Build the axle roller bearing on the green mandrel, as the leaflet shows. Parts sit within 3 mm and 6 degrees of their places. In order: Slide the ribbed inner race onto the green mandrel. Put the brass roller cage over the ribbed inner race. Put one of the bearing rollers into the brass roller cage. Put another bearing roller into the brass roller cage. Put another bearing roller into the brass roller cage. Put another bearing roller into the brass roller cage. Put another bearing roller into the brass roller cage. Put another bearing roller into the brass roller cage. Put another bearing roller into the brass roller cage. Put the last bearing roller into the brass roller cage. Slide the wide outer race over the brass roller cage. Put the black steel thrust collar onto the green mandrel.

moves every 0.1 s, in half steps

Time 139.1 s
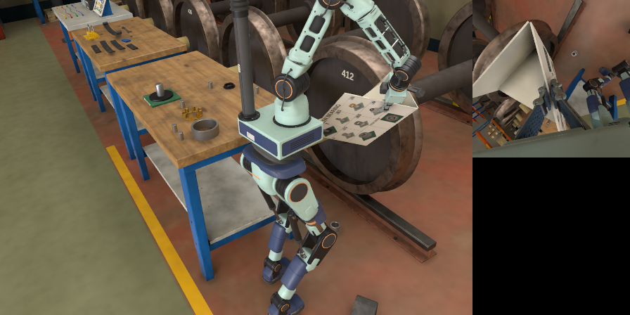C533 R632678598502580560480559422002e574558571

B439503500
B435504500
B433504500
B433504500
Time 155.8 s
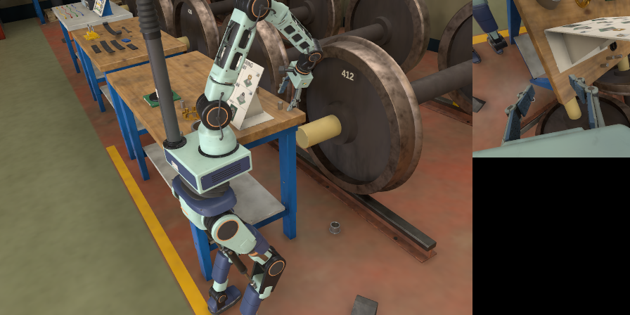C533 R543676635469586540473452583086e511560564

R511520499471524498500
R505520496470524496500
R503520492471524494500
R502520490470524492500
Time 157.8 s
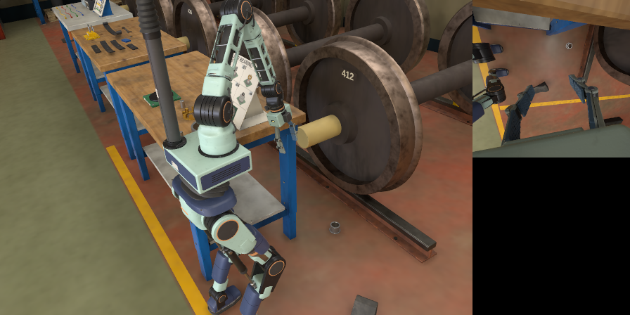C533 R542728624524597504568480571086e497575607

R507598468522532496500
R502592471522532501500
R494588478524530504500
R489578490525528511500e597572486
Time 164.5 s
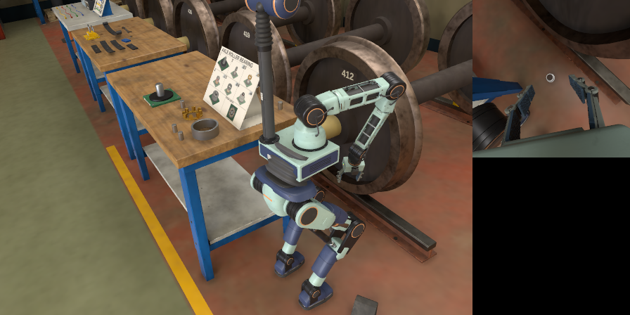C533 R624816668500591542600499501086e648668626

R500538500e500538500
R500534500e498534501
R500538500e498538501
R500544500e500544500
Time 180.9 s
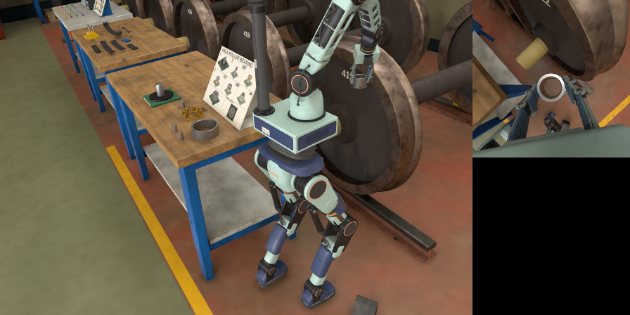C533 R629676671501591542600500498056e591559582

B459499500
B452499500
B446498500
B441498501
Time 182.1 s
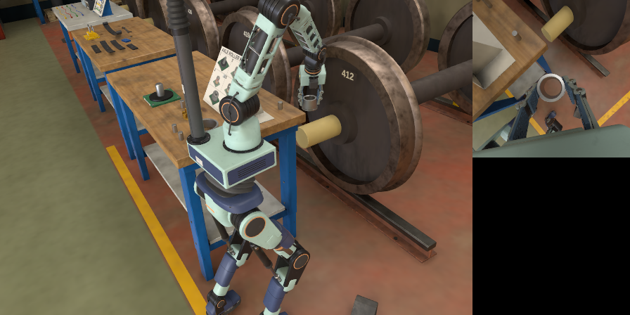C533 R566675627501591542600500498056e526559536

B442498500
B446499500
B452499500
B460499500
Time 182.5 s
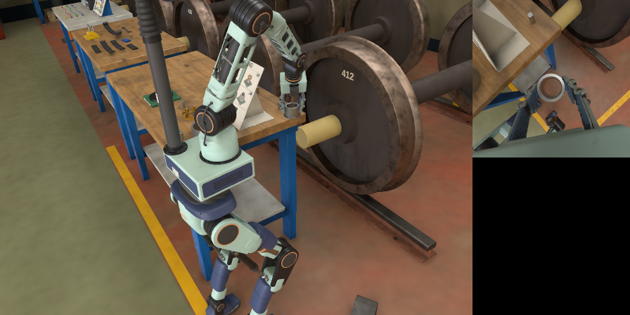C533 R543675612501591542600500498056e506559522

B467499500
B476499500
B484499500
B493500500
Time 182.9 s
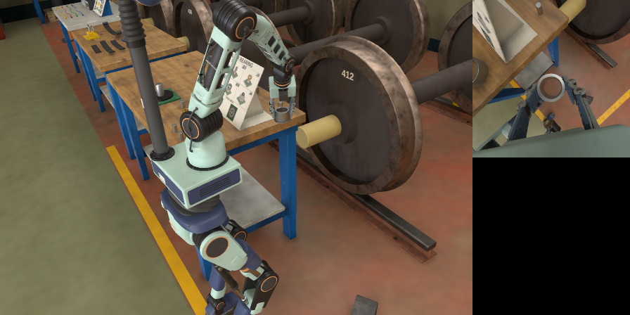C533 R534675605501591542600500498056e497559515

B494503502
B487508506
B476515511
B464521516
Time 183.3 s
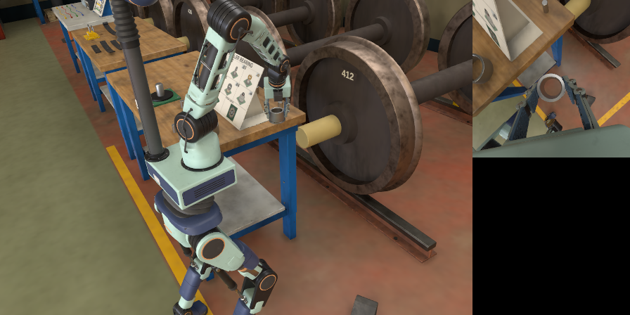C533 R527675606500591542600500500056e491559516

B455526520
B450529522
B447531524
B447531524
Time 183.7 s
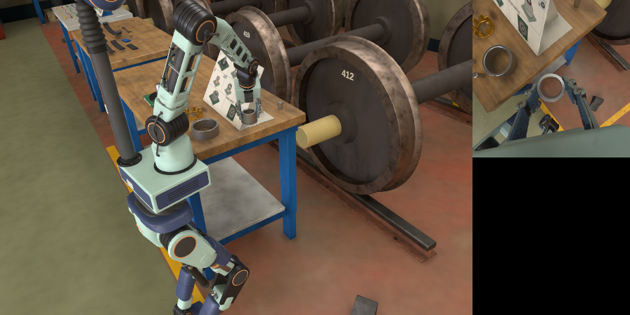C533 R496675609497591542600500506056e467559516

B451528522
B456525520
B464521516
B475515512
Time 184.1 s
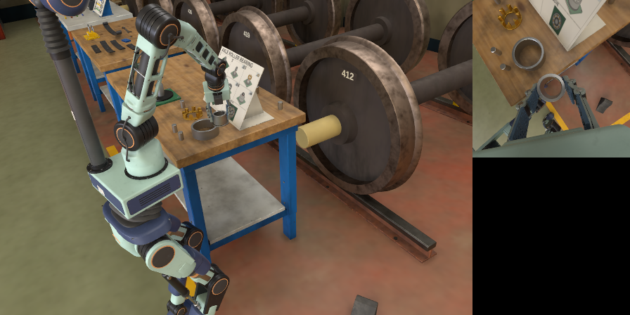C533 R468675609495591542599499512056e445558515

B486508507
B496503503
B500504503
B501509507
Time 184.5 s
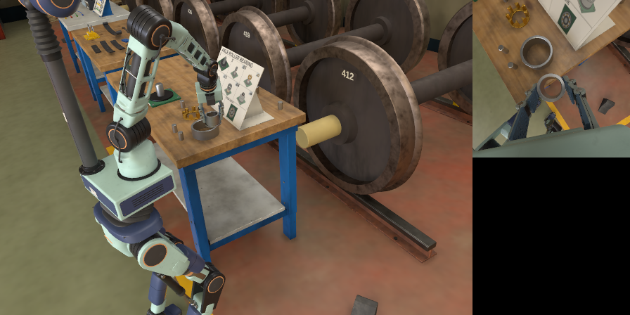C533 R463675610494591542599500514056e441559516

B500515512
B500520517
B499524520
B499528523
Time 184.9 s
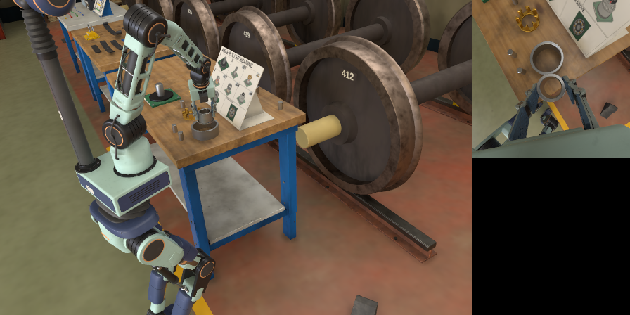C533 R453675619492591542598500519056e435559524

B499531526
B499533528
B499535529
B499537530
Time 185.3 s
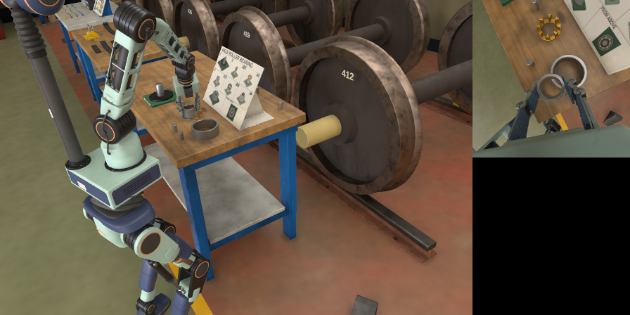C533 R434675633489591541596500527056e425559537

B499536530
B499536530
B499534528
B499532527
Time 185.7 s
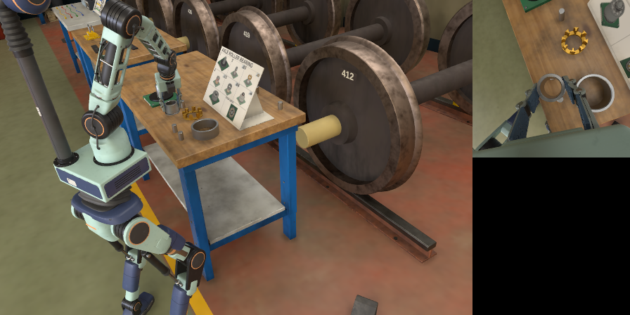C533 R415675646486591540594500535056e412559551

B499529525
B499525522
B500521518
B500517514
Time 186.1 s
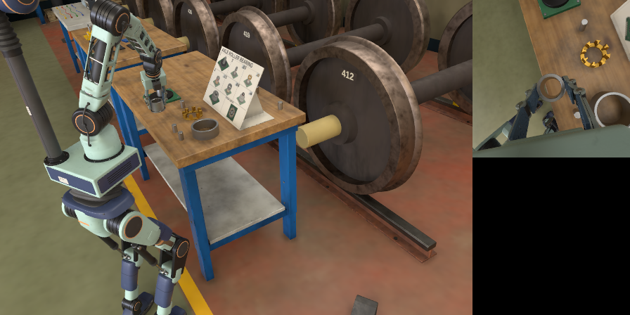C533 R396675656483591538591500542056e402558560

B500513511
B500508506
B501504503
B507506508
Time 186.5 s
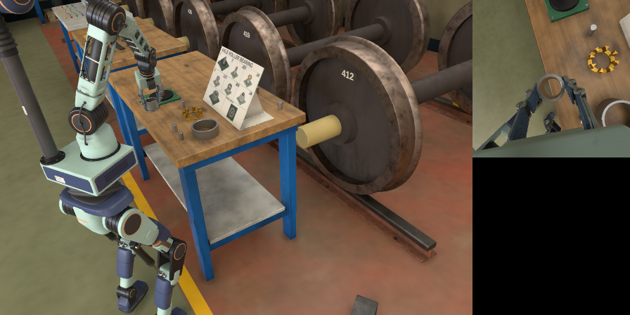C533 R390675659482591538590500544056e398559563

B517513518
B527522528
B533529535
B534531536
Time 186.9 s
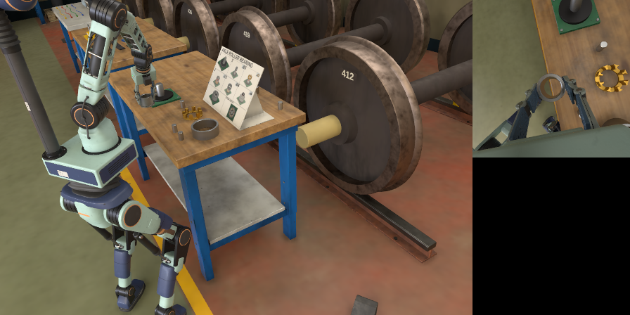C533 R380675675479591536586500551056e395559579

B533529535
B528524530
B520517522
B510508511
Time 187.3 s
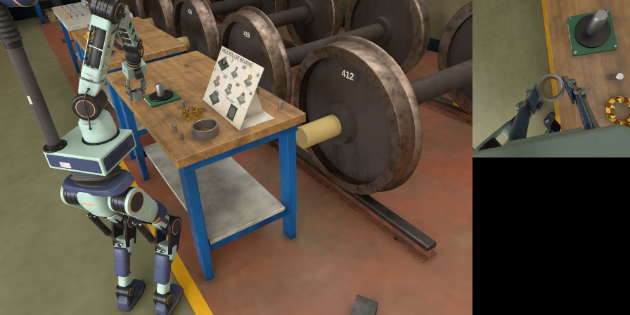C533 R366675692476591534581500558056e389559599

hold
hold
hold
hold
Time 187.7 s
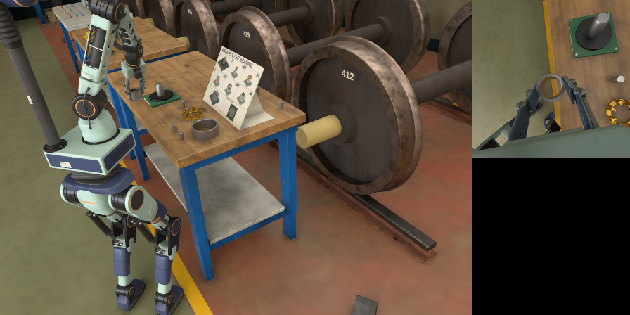C533 R364675693475591534581500559056e389559599

hold
hold
R500480500
R502462508
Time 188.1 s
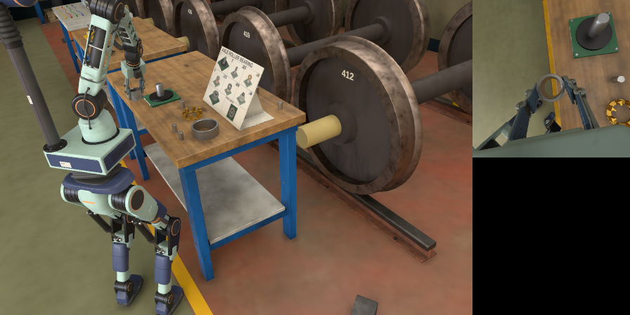C533 R364675693475591534581500559056e388558598

R508458532
R514464560
R521478585501502502500e529520557
R525494598e539532575
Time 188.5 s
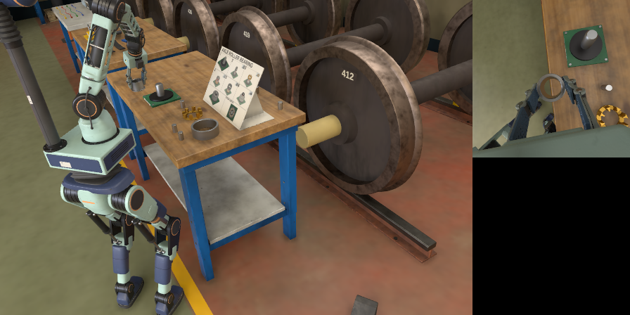C533 R367667705475591534581501558056e390560605

R527506602e536540583
R527510602504504498500e531544582
R526512600
R527512602
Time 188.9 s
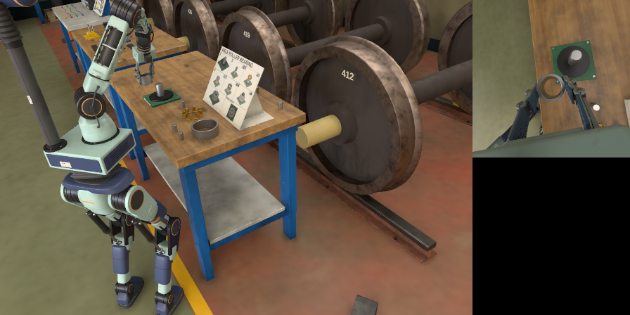C533 R373670727476591534582501557056e397570624

R527516602503502501500
R526516594502504499500e512558574
R521516579e506550561
R517518565
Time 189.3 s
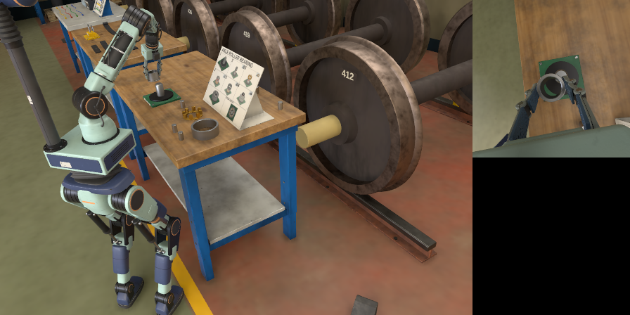C533 R377675748476591534583501556056e399582641

R513522547504502500500
R508526532
R505520515
R503512505
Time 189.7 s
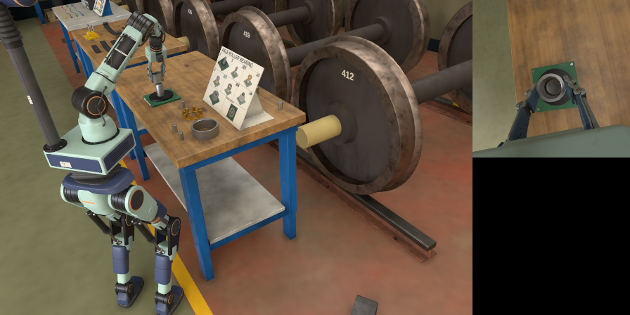C533 R379680755476591535583500555056e400589647

R502504499
hold
hold
hold
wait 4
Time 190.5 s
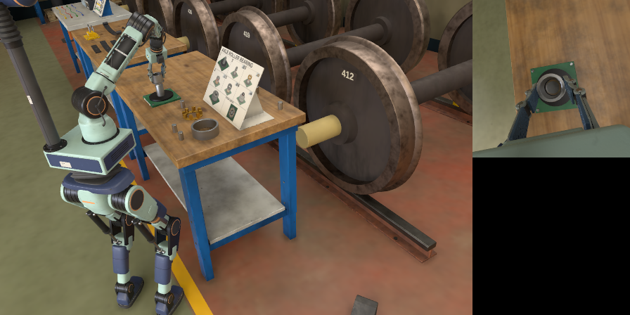C533 R379682756477591535583500555056e400589647

hold
R500498500
R500504500
R499508498
R501508497
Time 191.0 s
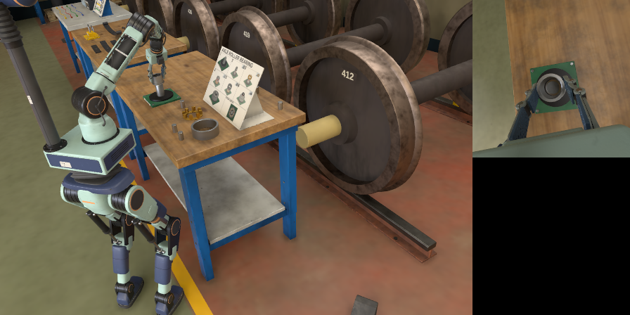C533 R379683756476591535583500555056e400589648

R502508499
R500508500
R500508500
R499508498
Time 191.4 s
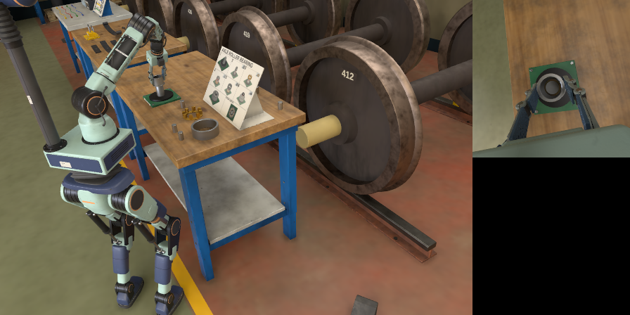C533 R380686756477591535583500555056e400590648

R499508498
R500508500
R501508497
R501508497
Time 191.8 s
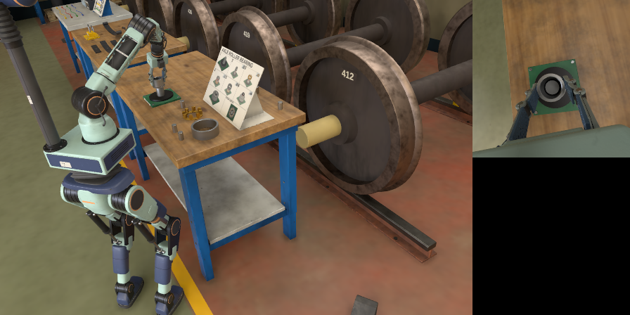C533 R379688756477591535583500555056e400591649

R502508499
R500508500
R500508500
R502508499e505508502
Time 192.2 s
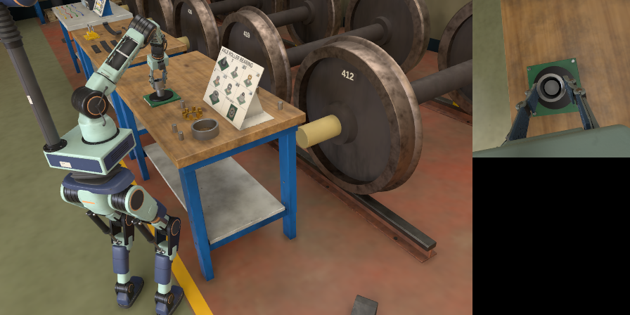C533 R379691755477591535583500555056e401592650

R502508499e507510501
R499508498
R499508498
R500508500
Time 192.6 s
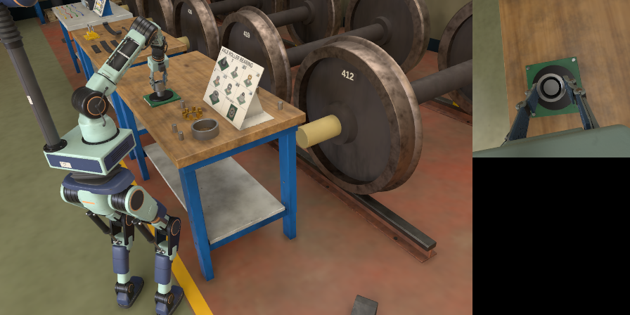C533 R379693755477591535583500555056e402594650

R502508499
R502508499
R499508498
R500508500
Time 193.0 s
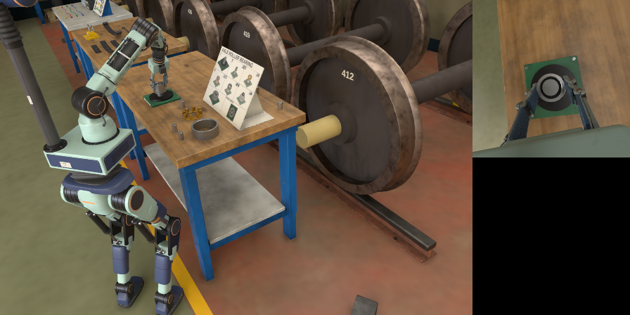C533 R379696755477591535583500555056e402595651

R500508500
R501508497
R501508497
R500508500
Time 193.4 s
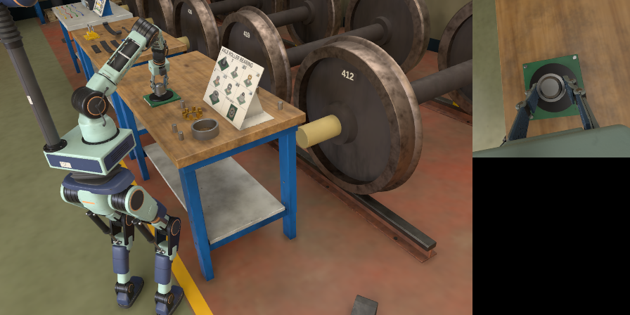C533 R380698755477591535583500555056e402596651

R500508500
R500508500
R501508497
R501508497
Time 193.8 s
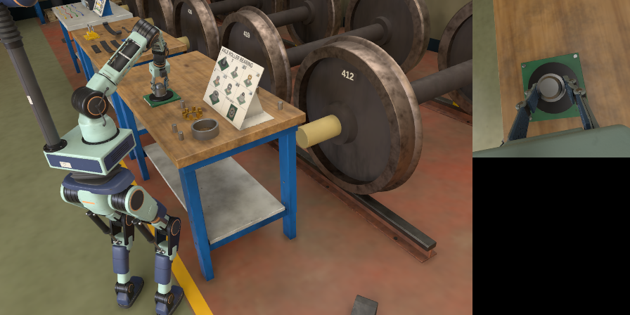C533 R380701755477591535583500555056e402597652

R500504500
R500500500
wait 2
R500502500500500500517
hold
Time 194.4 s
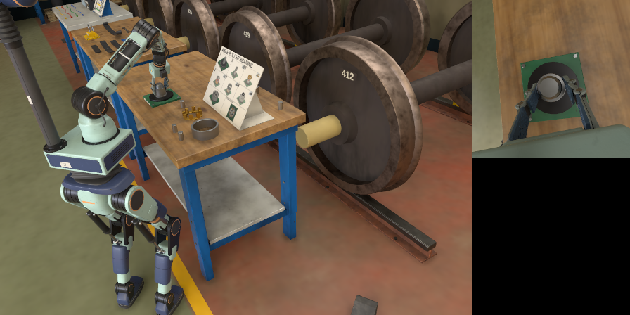C533 R380701755477591535583500555056e402598652

hold
hold
R501496497
R504482494
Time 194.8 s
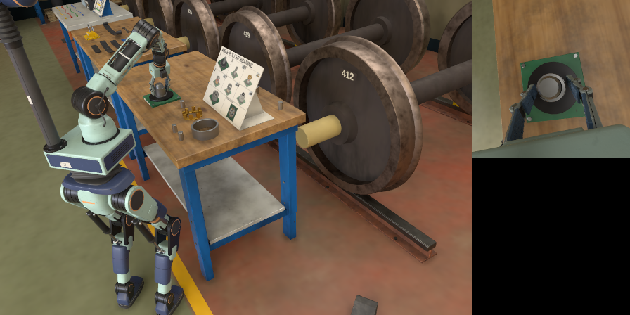C533 R380701755477591535583500555073e402598652

R508464488
R512442479e507466468
R521428468500502500540e511456453
R532434450503508503540
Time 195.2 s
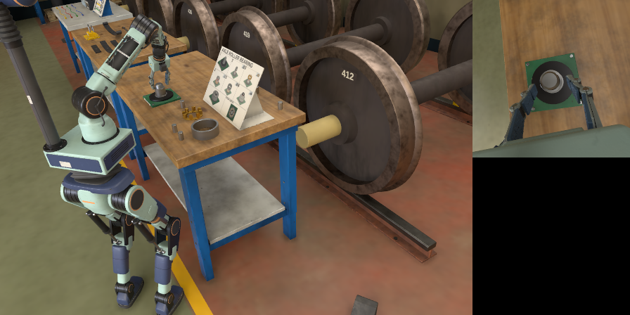C533 R383689751477590536584499555074e403590645

R541452435510512507540
R549476425512516508540
R555494418513520509531
R555510418515520509500
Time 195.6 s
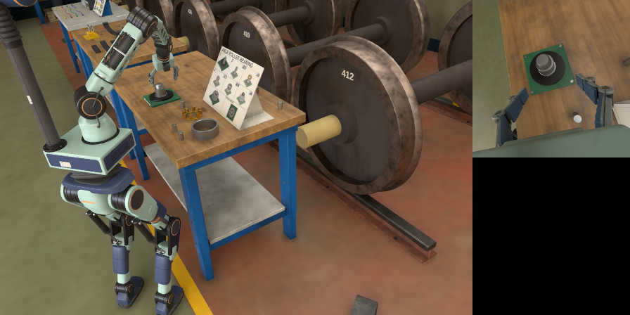C533 R393683735478585547590499543121e409579625

R555518419517522508500e535496405
R555522418517522508500
R554522420517522508500
R555524419518522505500
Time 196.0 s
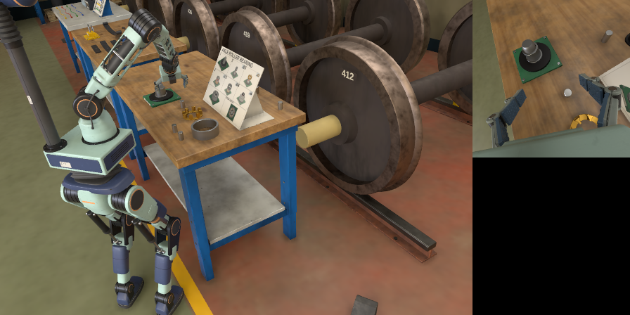C533 R406687717483577561596500527124e416579604

R555524419518522505500
R555524418518522505500
R555524418519522502500
R554522420519522502500
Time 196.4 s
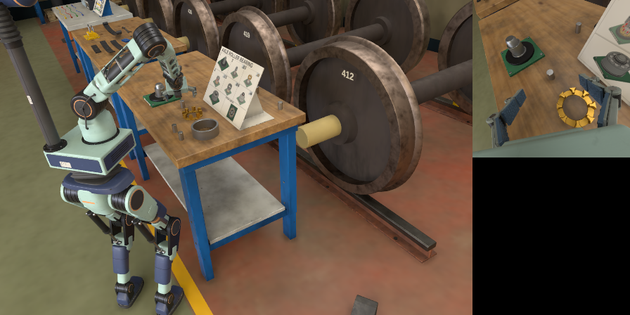C533 R418692699493567574599500510124e423587581

R550522426516520501500
R539518442513516500500
R529512458509512500500
R519508474506508499500
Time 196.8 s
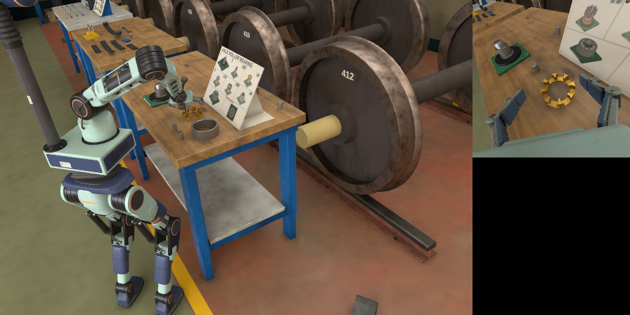C533 R427696686502559581600500497124e425599561

R511504486e498508486
R504502494500502500500
hold
hold
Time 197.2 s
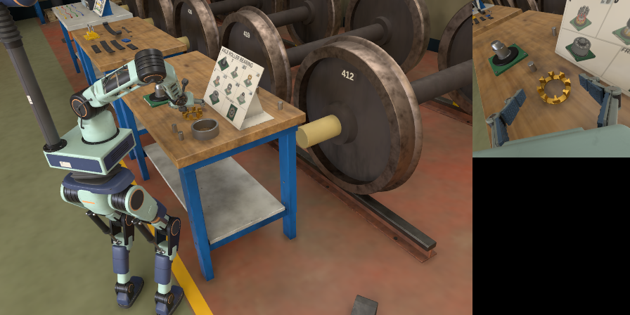C533 R428696684504557582600500496124e424599559

hold
hold
R502512508
R502524519
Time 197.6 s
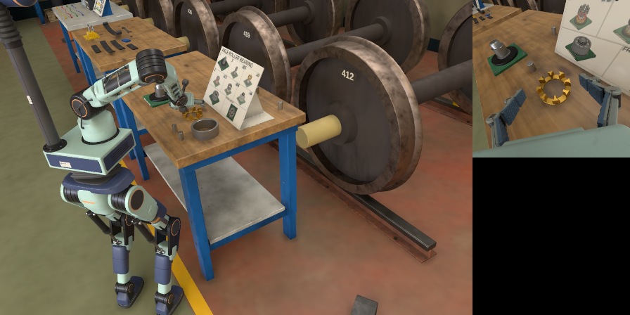C533 R429698685504558582600500495124e425600560

R501534526
R502538528
R504536527
R502530523500500500500
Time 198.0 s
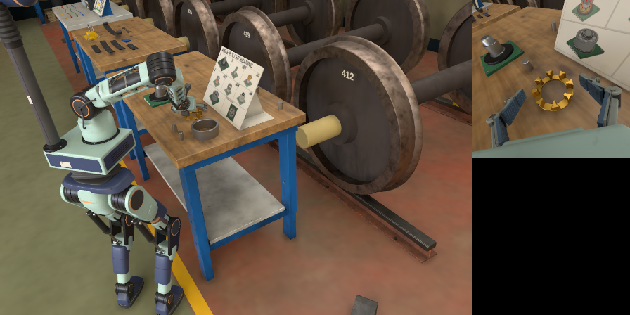C533 R429706691504557582600500496124e431606568

R500520515
R500512509
hold
hold
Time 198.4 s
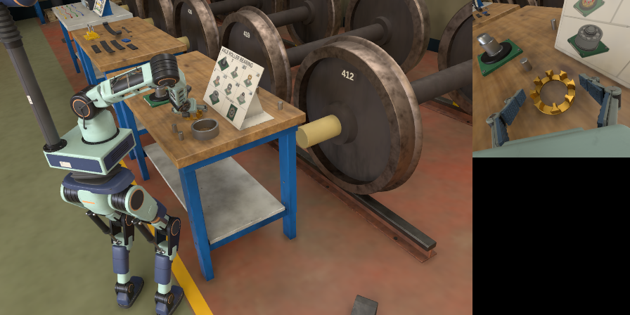C533 R429708693504557582600500496124e433608571

R502500499
R500500500500500500460
R500500500500500500460
R500500500500500500460
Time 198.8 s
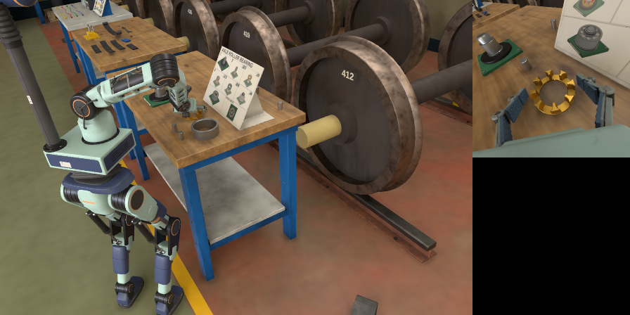C533 R429708693504557582600500496109e433608571

R500500500500500500460
R500500500500500500460
R502500499500500500490
R500500500500500500490
R500500500500500500490
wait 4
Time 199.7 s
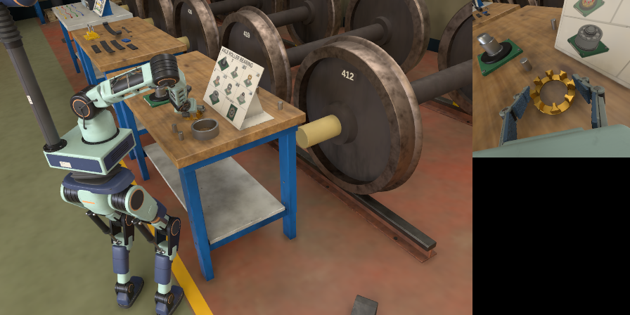C533 R429708693503557582600500496098e433608571

R499480503
R494460507
R479440527500498500500
R461432549500496500500
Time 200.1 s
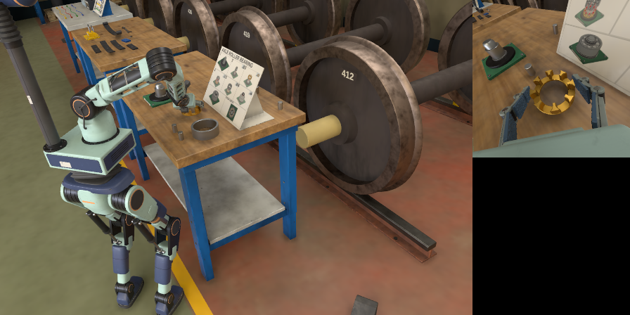C533 R427701695503558582600500496098e430601573

R447438566502496499500
R440448576502494499500
R437456579500494500500e476452590
R436460580500494500500e469454591
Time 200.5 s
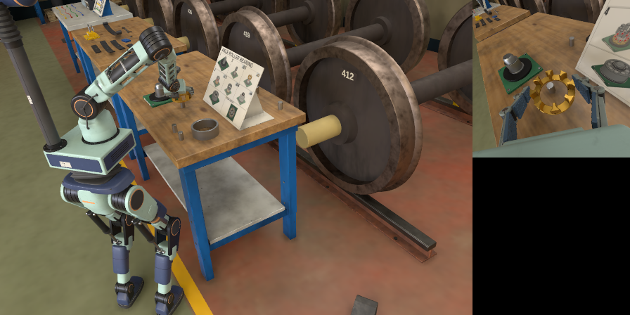C533 R414689711500558581600500500098e425588590

R435460583502494499500e468462588
R436460582502494499500e463468583
R437462579502494499500e459470578
R435464578501494502500
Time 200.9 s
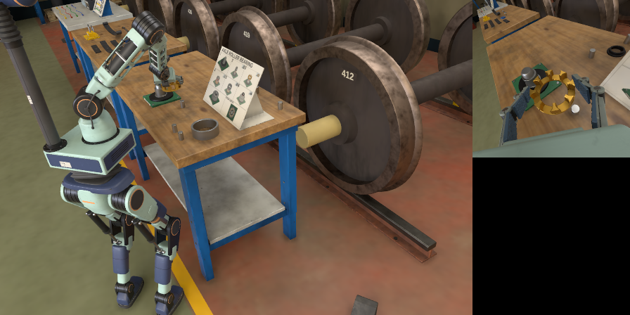C533 R402682727497558582600500504098e416581609

R436464580500494500500
R437470579502494499500
R441484573
R453502561502498499500
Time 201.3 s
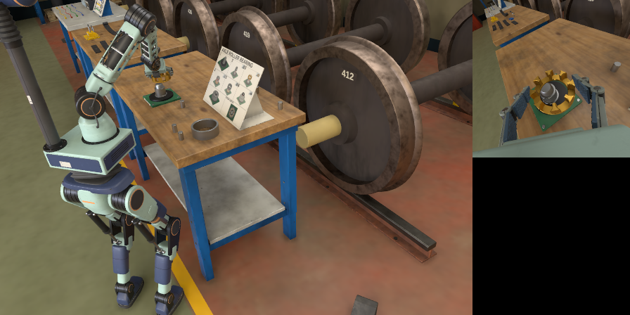C533 R387676745493558581600500509098e406577625

R465520545502496499500
R477536531
R488544517
R494544507500500500500
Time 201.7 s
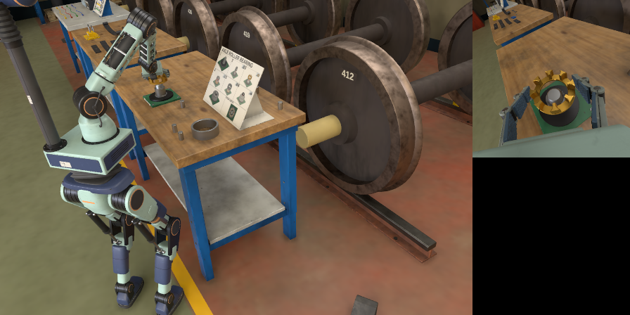C533 R380683755492557582599500510098e406584635

R498532501
R501520497
R501508497
hold
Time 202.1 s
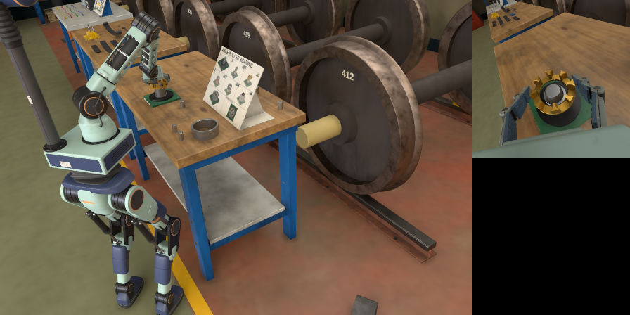C533 R379689755491557582599500511098e408588638

hold
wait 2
R502500499
R502504499e497500503
R502508499
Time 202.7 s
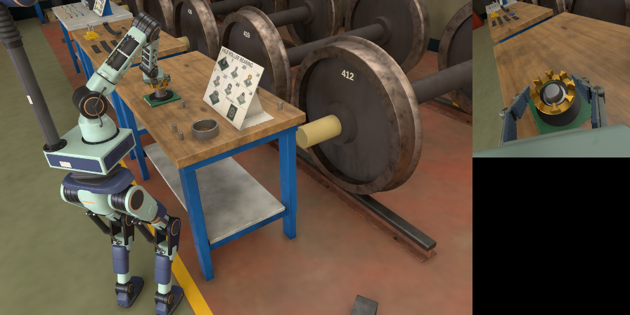C533 R380689755491557581599500511098e408588638

R497508499
R499510498
R499510498
R500508500
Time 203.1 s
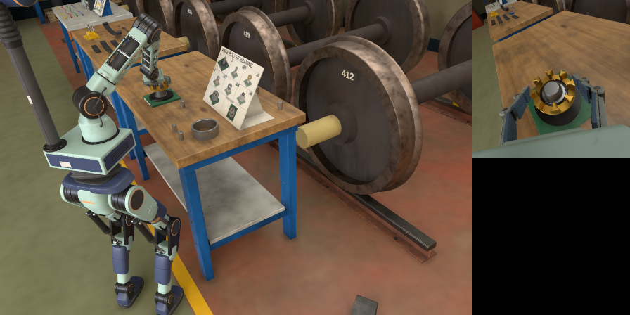C533 R379692755491557581599500511098e408590639

R500508500
R501508497
R501510497
R499510498
